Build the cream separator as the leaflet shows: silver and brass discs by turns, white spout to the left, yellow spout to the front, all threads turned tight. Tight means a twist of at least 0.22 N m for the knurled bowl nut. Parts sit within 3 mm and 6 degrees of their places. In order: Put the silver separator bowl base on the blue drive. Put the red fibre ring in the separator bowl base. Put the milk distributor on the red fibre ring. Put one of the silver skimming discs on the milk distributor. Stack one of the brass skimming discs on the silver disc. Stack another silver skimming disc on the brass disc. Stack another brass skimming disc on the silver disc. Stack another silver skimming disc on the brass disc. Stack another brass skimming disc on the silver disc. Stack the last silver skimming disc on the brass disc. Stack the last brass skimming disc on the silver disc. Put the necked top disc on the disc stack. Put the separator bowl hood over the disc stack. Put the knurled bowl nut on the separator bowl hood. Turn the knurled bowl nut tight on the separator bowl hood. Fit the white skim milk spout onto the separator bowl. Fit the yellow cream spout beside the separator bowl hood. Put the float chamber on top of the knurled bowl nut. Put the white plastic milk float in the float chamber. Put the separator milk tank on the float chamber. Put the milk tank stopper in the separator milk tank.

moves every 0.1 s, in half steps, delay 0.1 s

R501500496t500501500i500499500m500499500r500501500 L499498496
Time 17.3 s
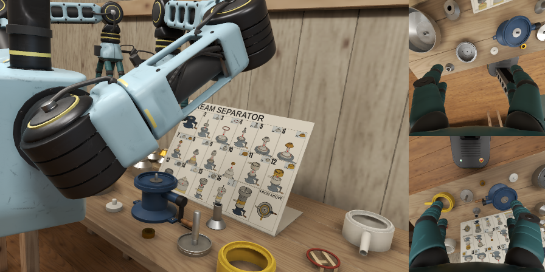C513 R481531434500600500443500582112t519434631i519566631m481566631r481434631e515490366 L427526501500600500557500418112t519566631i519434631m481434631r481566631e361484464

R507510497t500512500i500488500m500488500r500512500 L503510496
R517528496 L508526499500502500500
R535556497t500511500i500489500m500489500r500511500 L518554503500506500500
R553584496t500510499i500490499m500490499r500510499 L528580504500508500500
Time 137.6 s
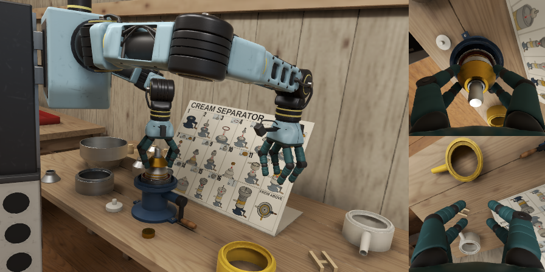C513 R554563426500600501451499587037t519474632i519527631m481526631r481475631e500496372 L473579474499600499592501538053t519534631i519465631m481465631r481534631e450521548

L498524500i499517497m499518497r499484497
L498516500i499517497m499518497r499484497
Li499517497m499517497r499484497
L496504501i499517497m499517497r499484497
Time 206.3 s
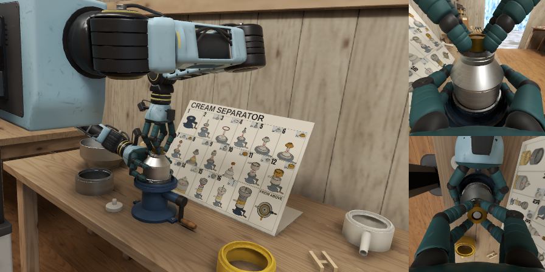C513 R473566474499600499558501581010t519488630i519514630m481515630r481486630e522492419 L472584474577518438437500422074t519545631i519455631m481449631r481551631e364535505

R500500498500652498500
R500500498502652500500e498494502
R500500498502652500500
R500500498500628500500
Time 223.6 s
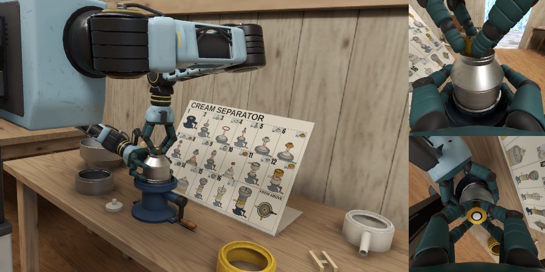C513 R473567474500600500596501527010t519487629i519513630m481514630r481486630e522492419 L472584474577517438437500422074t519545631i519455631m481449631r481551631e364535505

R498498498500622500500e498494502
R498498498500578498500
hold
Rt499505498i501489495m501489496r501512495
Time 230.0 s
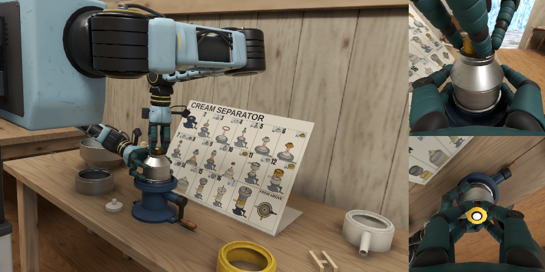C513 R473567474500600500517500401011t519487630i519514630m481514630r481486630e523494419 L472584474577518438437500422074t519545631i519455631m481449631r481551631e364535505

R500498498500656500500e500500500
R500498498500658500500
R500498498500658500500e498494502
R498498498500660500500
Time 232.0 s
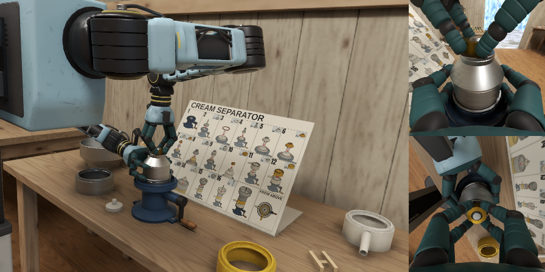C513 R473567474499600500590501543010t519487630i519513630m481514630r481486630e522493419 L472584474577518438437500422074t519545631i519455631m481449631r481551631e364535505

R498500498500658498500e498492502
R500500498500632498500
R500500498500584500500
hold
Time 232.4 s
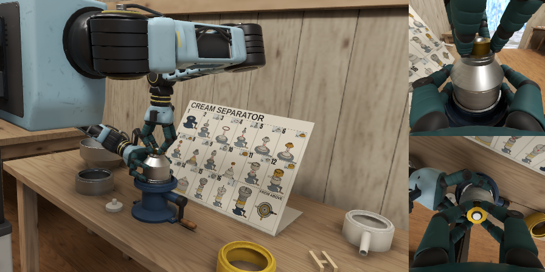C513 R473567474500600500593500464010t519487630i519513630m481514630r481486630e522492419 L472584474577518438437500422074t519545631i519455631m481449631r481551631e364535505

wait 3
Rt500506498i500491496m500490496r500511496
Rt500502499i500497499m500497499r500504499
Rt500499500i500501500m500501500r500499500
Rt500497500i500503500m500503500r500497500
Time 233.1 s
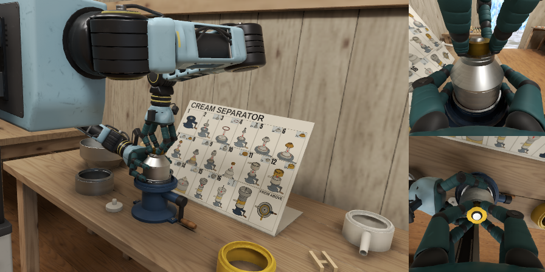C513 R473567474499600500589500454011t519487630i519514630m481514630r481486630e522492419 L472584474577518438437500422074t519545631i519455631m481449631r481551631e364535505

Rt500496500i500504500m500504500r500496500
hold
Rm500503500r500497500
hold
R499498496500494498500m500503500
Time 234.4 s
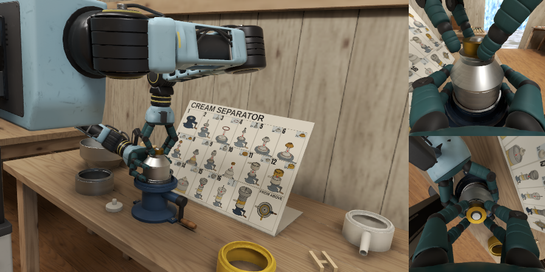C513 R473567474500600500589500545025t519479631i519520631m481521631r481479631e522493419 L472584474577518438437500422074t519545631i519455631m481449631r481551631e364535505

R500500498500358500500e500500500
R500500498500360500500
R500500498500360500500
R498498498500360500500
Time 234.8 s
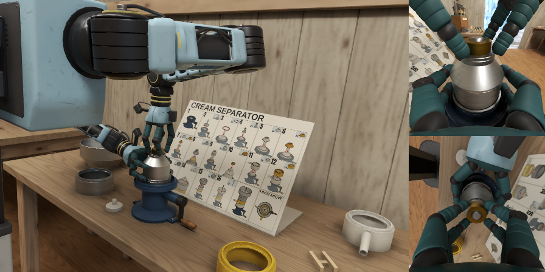C513 R473567474500600500530500595025t519479631i519520631m481521631r481479631e522493419 L472584474577518438437500422074t519545631i519455631m481449631r481551631e364535505

R498498498500358500500e500500500
R498498498500358500500
R500500498500358500500
R500500498500360500500
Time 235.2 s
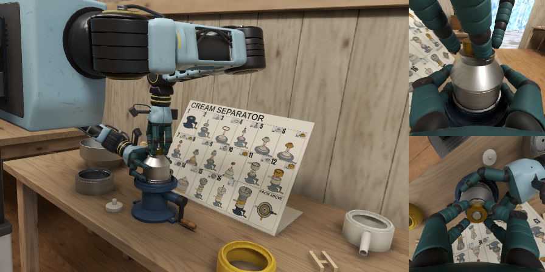C513 R473567474500600500453500588025t519479631i519520631m481521631r481479631e522493419 L472584474577518438437500422074t519545631i519455631m481449631r481551631e364535505

R500500498500360500500e500498500
R500498498500366500500
R498498498500402498500
hold
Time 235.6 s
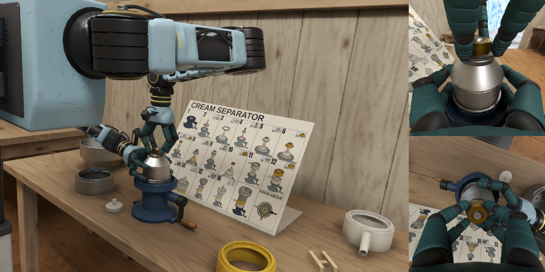C513 R473567474500600500404500529025t519479631i519520631m481521631r481479631e522493419 L472584474577518438437500422074t519545631i519455631m481449631r481551631e364535505

R498500498500478500500
hold
hold
hold
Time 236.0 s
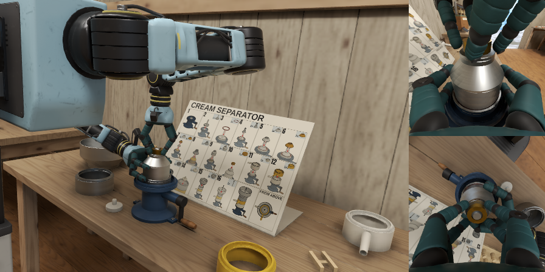C513 R473567474500600500400500505025t519479631i519520631m481521631r481479631e522494419 L472584474577518438437500422074t519545631i519455631m481449631r481551631e364535505

hold
Rt499505500i500495500m500495500r500505500
hold
Rt500506500i500494500
Rt500506500i500499500m500495500r500505500
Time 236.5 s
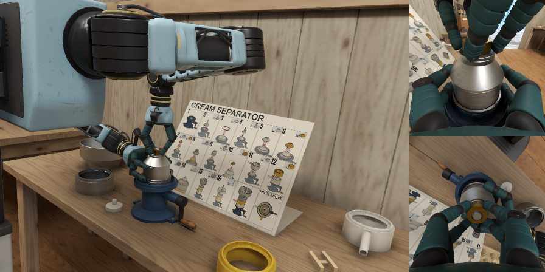C513 R473568474500600500400500505018t518483631i519518632m481517631r481483631e522494419 L472584474577518438437500422074t519545631i519455631m481449631r481551631e364535505

Rt500501499m500498500r500505500
Rt500502499i500496499r500501500
Rt500511496i500481493m500484494r500514494
Rt500520491i500469484m500471485r500527485
Rt500526486i500461476m500464477r500536477
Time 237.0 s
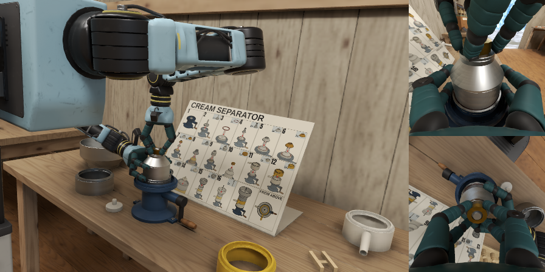C513 R473567474500600500400500505016t519485631i519517632m481516631r481484631e522494419 L472584474577518438437500422074t519545631i519455631m481449631r481551631e364535505

hold
R500498498500526500500
R501498496500574498500
R501498496500618498500e500496500
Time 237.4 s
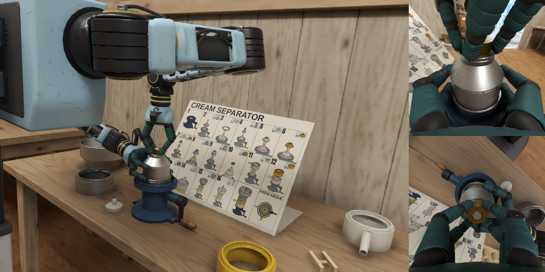C513 R473567474500600500401500511015t520486631i519517632m481516631r481485631e522494419 L472584474576518438437500422074t519545631i519455632m481449631r481551631e364535505

R501498496500646498500
R500498498500656500500 Li500520499m500518500r500483500
R500498498500658500500e500498500
R500500498500646500500
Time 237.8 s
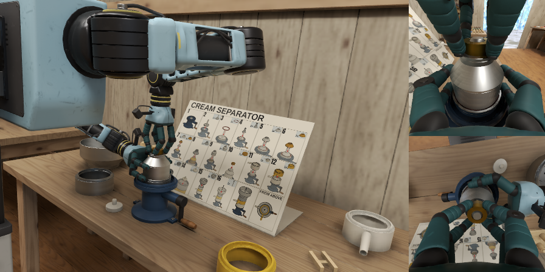C513 R473567474500600500437500578015t520486631i519517632m481516631r481485631e522494419 L472584474576518438437500423074t519545631i519455632m481449631r481551631e365535505

R500500498500622498500
R500500498500600498500
R500500498500588500500e500498500
R501500496500582500500
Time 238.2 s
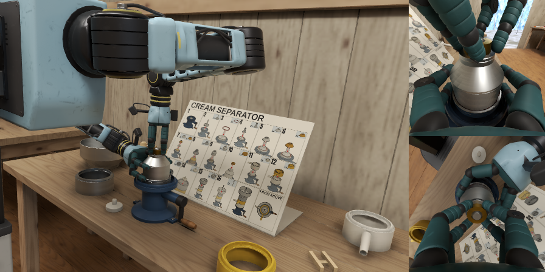C513 R473567474500600500499500600015t520486631i519517632m481516631r481485631e522494419 L472584474576518437436500423074t519545631i519455632m481449631r481551631e365535505

R503500496500580500500
R502500498500580498500
R500500498500582500500
R500500498500570500500e498494502 L498500498
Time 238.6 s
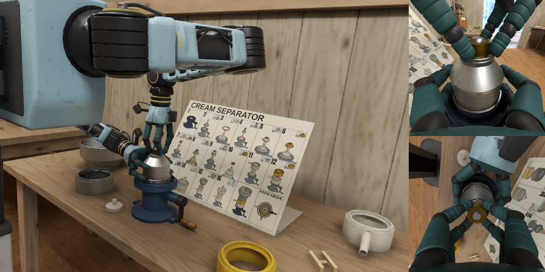C513 R473568474500600500541500591015t520486631i519517632m481516631r481485631e522493419 L473584474576518437436500423074t519545631i519455632m481449631r481551630e365535505

R503500496500546500500
hold
hold
hold
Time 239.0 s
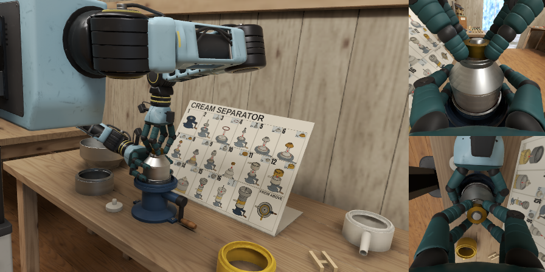C513 R473568474499600500560500580015t520486631i519517632m481516631r481485631e522492419 L473584474575518437436500423074t519544631i519454632m481449631r481550630e366535505

hold
Rt499524487i500462476m500465478r500535478 Lt500493500i500514499m500514501r500487501
Rt499517491i500470484m500473485r500527485 Lt500498500i500505500m500505500r500496500
Rt499504497i500488494m500490495r500509495 Lt500501500i500499500m500499500r500501500
Rt499494501i500502499m500504500r500496500 Lt500503500i500497500m500497500r500503500
Rt499492501i500504499m500506500r500494500 Lt500505500i500496500m500495500r500505500
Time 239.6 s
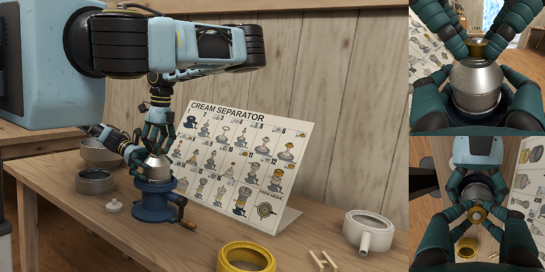C513 R473568474500600500562500579015t521486630i519517632m481515631r481484631e522492419 L473584474576518437436500423077t519546631i519453632m481448630r481551630e365535505

Rt499492501i500505500m500507500r500494500 Lt500517500i500483500m500485500r500514500
Rt499495500 Li500484499m500488500r500510501
R498498498t499499500i500502500m500502500r500498500 Lt500511500i500491499m500495500
Rt499501500 Lt500502500i500498499r500501501
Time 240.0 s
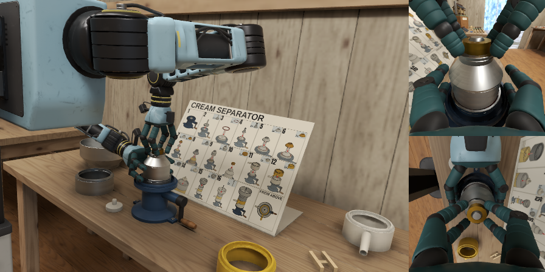C513 R473568474500600500563500578026t519478631i519520631m481521631r481479631e522492419 L472584474577518438437500422097t519556631i519443633m481439631r481559630e364535505

Rr500501500 Lr500499500
Ri500499500 Lr500499500
Rm500499500 Lm500501500
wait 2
R500476498t500488500i500513500m500512500r500487500 L484490512
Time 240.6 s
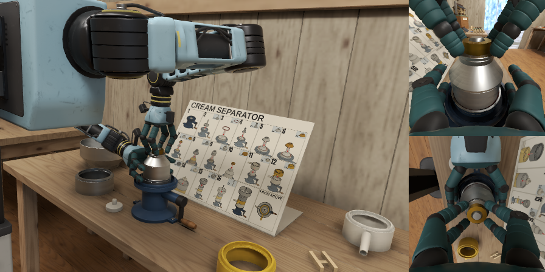C513 R473568474500600500563500578026t518479631i519521631m481521631r481479631e522492419 L472584474577518438437500422108t519562631i519438631m481438631r481562631e364535505

R505454495500498500500t500476500i500525500m500525500r500475500 L466480525
R529434478500482500500t500466500i500535500m500535500r500465500 L443468542
R559432458500462500500t500468501i500533501m500533501r500467501 L429458554
R594450435498444500500t500480500i500524500m500523500r500476500 L423442559
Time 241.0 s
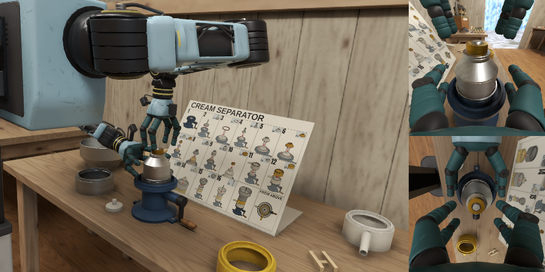C513 R475560473499600500559500581078t518452632i519546632m481546632r481454632e524490417 L466581479577518439438500422108t519562631i519438631m481438631r481562631e360532506

R623474419498432498500t500488499i500515499m500515499r500485499 L418432561
R639498407498428498500e559506361 L401434567498500500500
R645512404498426500500e548508353 L380446572
R646520402498424500500 L360458575
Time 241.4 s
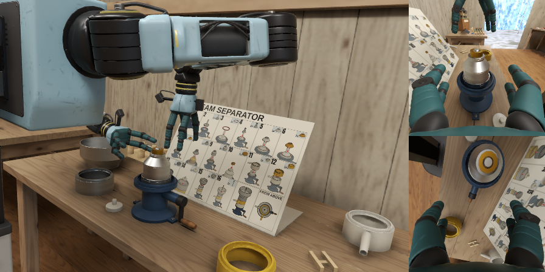C513 R495556460500600501526499597112t518435631i519565631m481565631r481434631e533488399 L452571490577518439438499421108t519562631i519438631m481438631r481562631e348522506

R641522403498424500500 L352466573
R635524408498428498500 L353468566
R624522415498436498500 L365470555500502498500
R601518430498448498500 L391474541
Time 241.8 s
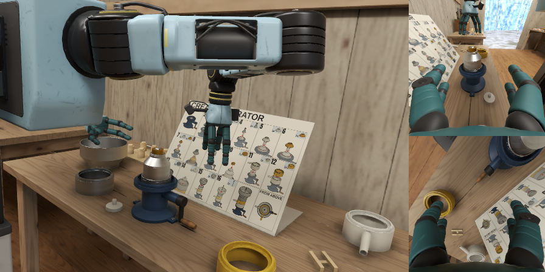C513 R515559448499600501489499599112t518434631i519566631m481566631r481434631e538491375 L432566500577518439438499421108t519562631i519438631m481438631r481562631e335512502

R576514446498462498500 L419478529
R545508468498476498500 L451486515
R523504483
L490498501500502500500
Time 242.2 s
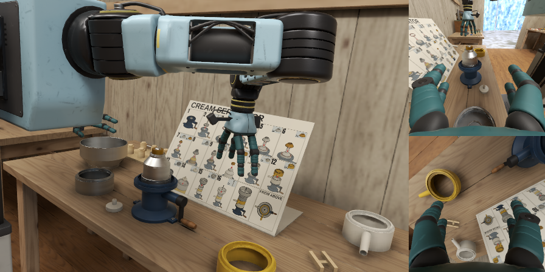C513 R529562438500600500464500593112t518434631i519566631m481566631r481434631e537494363 L416562506577518439438500421108t519562631i519438631m481438631r481562631e330506498

hold
hold
hold
B502498500
B508492500
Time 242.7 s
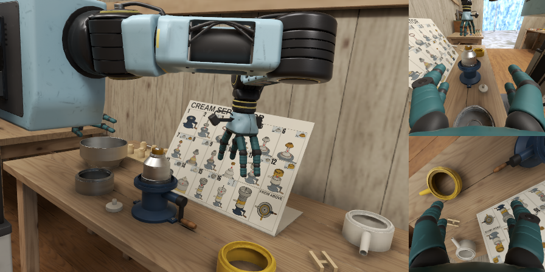C513 R530562438500600500463500593112t518434631i519566631m481566631r481434631e537494362 L415562506577518438438500422108t519562631i519438631m481438631r481562631e330505498

B517482500
B526473500
B534466500
B539461500
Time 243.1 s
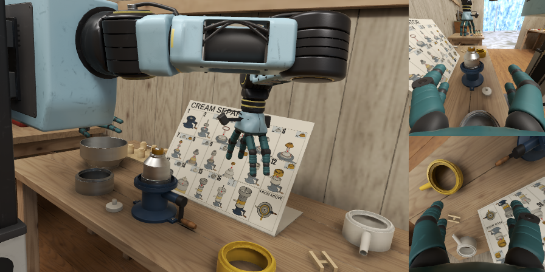C513 R535561438501600500463501593112t518434631i519566631m481566631r481434631e546494363 L421562507577517439438500422108t519562631i519438631m481438631r481562631e339505499

B542457500
B544455500
B544455500
B541458500
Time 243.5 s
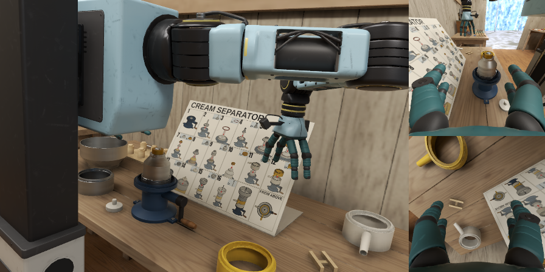C513 R565562441500600500463500593112t518434631i519566631m481566631r481434631e572494366 L451562510577518438437500422108t519562631i519438631m481438631r481562631e365505502

B536463500
B530469500
B523477500
B515486500
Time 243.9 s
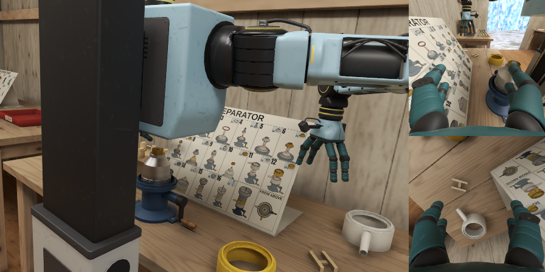C513 R588562443500600500463500593112t518434631i519566631m481566631r481434631e595494368 L474562512577518438437500422108t519562631i519438631m481438631r481562631e387505504

hold
hold
hold
hold
